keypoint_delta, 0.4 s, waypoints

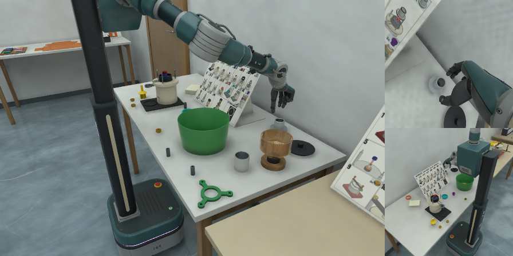R 353 468 1020, -2 100 -1, 69 2 72, 58, tips 15 10 125, 23 83 125, 6 83 125, -10 41 66, -22 39 60. Base. Camera 1333, -2 48 88, 100 4 0

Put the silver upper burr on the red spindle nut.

R518542510499500496505499502t500500500i500500500m500500500r500500500l501500499 B500500500
